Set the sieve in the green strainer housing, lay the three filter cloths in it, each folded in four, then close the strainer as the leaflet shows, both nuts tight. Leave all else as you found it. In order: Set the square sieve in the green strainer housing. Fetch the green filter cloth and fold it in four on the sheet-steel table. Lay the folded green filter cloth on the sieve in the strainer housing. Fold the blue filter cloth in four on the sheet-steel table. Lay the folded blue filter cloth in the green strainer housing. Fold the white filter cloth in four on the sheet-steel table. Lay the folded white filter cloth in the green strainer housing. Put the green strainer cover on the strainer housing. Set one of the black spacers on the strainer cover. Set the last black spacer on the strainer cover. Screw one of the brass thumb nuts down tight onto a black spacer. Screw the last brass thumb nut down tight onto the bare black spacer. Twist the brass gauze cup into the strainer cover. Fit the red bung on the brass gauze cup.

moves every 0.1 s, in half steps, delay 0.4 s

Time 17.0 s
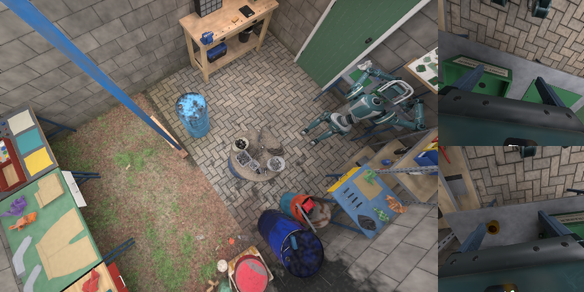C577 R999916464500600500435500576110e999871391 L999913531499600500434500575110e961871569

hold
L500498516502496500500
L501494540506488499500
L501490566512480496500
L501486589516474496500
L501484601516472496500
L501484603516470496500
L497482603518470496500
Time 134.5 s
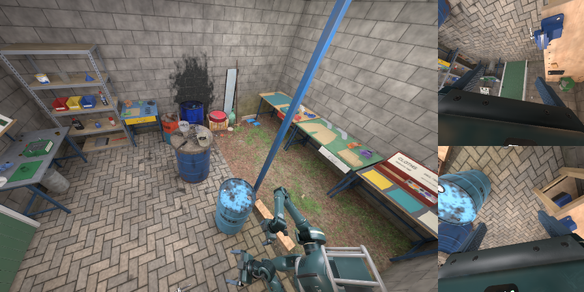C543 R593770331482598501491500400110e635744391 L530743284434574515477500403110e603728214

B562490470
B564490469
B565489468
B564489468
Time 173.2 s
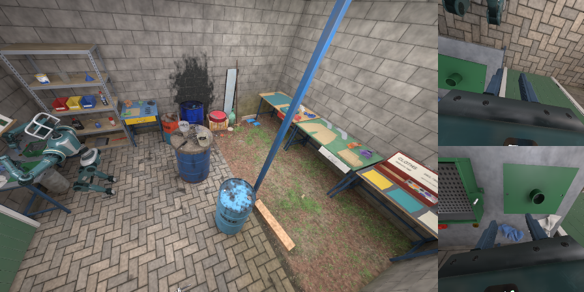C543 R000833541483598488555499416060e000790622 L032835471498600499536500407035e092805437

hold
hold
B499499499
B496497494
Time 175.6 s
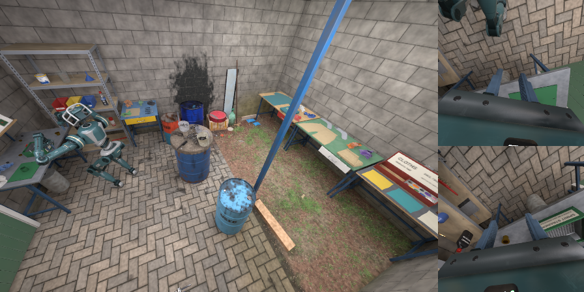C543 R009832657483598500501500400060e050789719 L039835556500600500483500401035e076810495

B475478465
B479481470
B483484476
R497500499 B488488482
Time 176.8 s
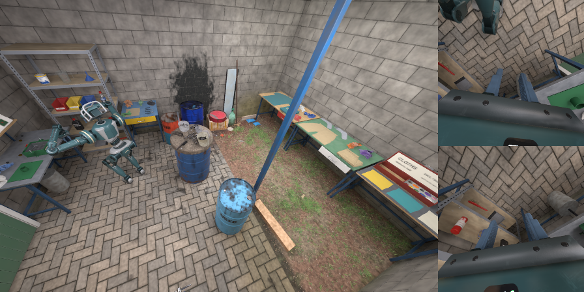C543 R051832699483598504476500403060e110789751 L054835594500600500459500409035e075810528

B508478473
B509476469
B510473465
B512470462
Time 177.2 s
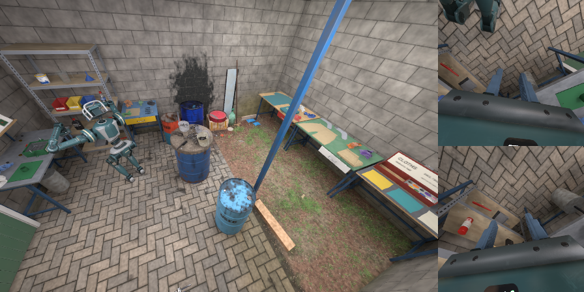C543 R053832710483598505471500404060e115789757 L052835604500600500455500411035e070810536

B512468459
B513467457
B513465455
B514463453
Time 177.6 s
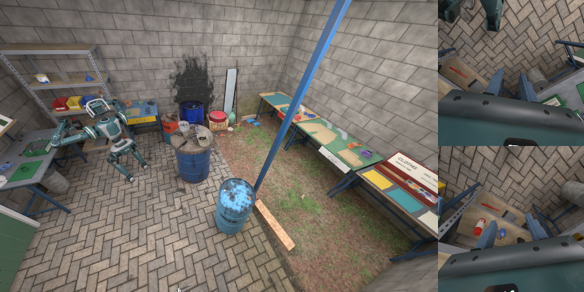C543 R062832731484598507462500408060e126789771 L050835626500600500446500416035e061810555

B514462452
B514462451
B514462451
B514462451
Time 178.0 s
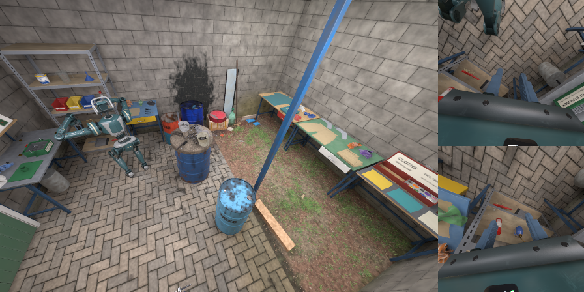C543 R076832759485598509450500414060e145789789 L050835657500600500435500424035e052810584

B514462452
B514463453
B514464455
B513466457
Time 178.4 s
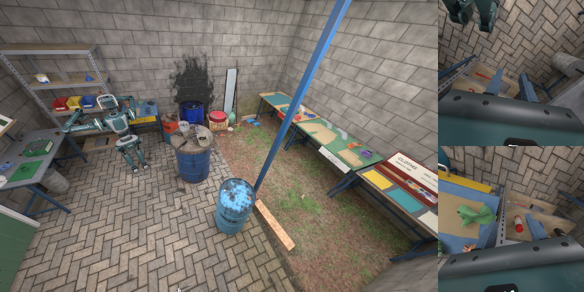C543 R096832787487598511437500422060e169789806 L055835690500600500424500435035e046810618

B512468459
B512470461
B511472464
B510475468
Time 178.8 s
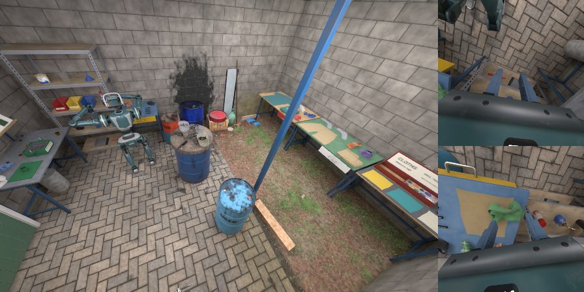C543 R119832810488598513427500432060e195789819 L064835721500600500416500446035e045810651

B508478472
B507482476
B506485480
B505488485
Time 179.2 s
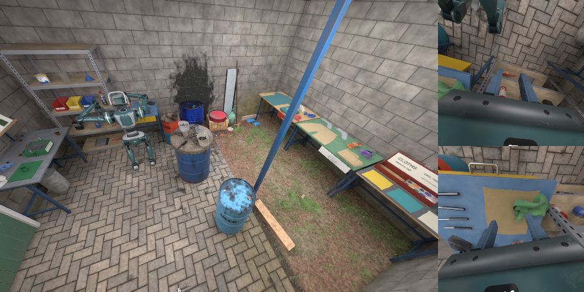C543 R140832827490598514419500441060e217789827 L075835744500600500410500456035e048810678

B504492490
B502496494
hold
hold
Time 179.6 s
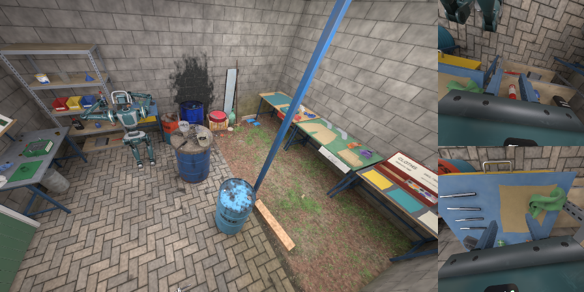C543 R154832835491598515415500447060e231789830 L083835757500600500407500463035e051810695

hold
hold
hold
R493504499498508501490
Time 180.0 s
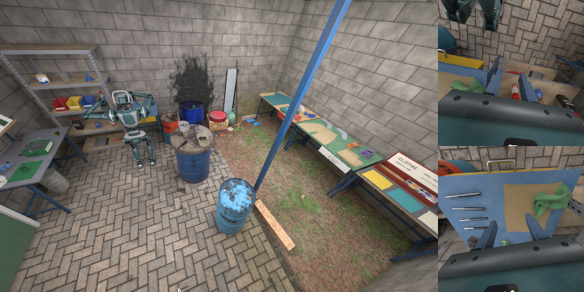C543 R157832837491598515414500448060e235789831 L085835760500600500407500464035e053810699

R487510499498518501500
R481516497498526501500
R476518494496530501500
R474518495496532501500
R475520497496534501500
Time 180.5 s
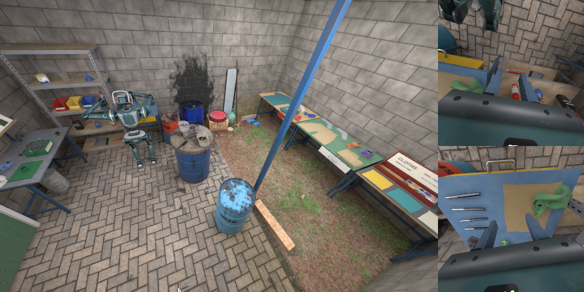C543 R156832837491599515413500451057e235789831 L085835760500600500407500464035e053810699

R474520495496534501500
R474518495496534501500
R474518495496534501500
R476520494496534501500
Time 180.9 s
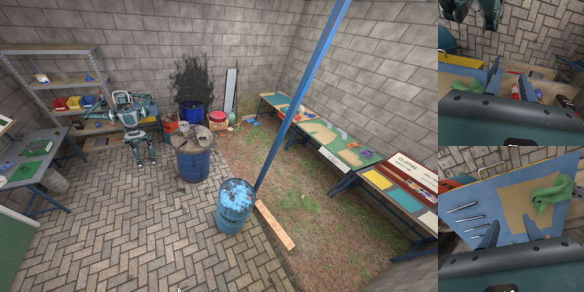C543 R151836836494599514404498471050e229789831 L085835760500600500407500464035e053810699

R476518494494532502500
R474518495494532502500
R474520495496534501500
R474520495496534501500
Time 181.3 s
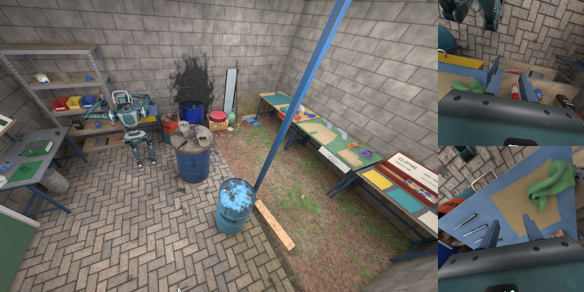C543 R145840835497599512400497497050e222791831 L085835760500600500407500464035e053810699

R474518495496534501500
R474518495496532501500
R474518495496532501500
R474518495496534501500
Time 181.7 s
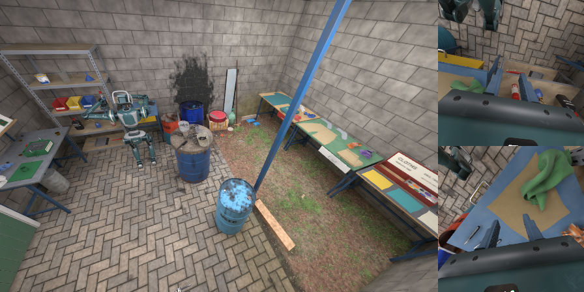C543 R141844834498600510402497520050e215792830 L085835760500600500407500464035e053810699

R474520495496534501500
R474520495496534501500e472502490
R474518495496534501500e472504490
R474518493496532501500
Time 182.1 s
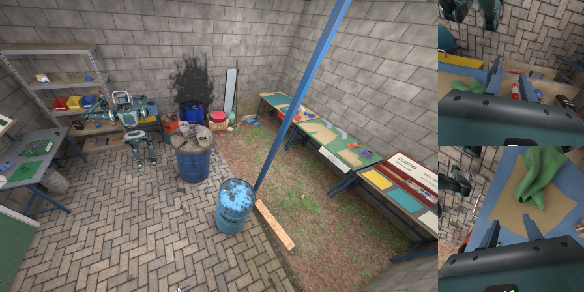C543 R135848833500600507411497545050e209794828 L085835760500600500407500464035e053810699

R474520493496532501500
R474522495496532501500
R479540496496524501500
R487558499498516501500
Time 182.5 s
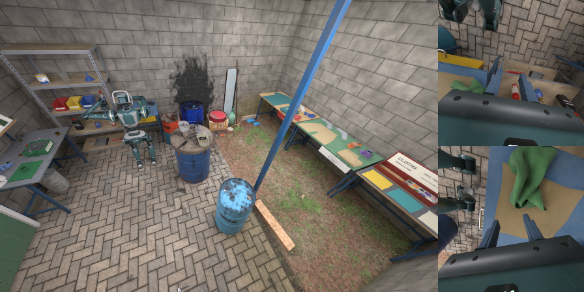C543 R129853832501600504426498567050e203796826 L085835760500600500407500464035e053810699

R496554500
R498540501501502502500
R500522500
hold
